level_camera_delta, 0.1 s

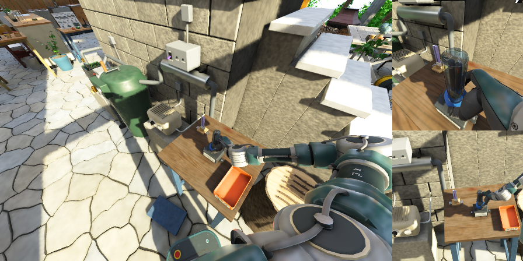R 102 608 414, -52 82 24, 45 2 89, 50, tips 14 13 125, 24 77 125, 6 78 125, -10 41 57, -22 41 52. Base. Camera 689, 0 75 66, 100 0 0

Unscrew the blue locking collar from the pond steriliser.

R500500500500461501485t504537491i498481496m499481495r500500500l500501498
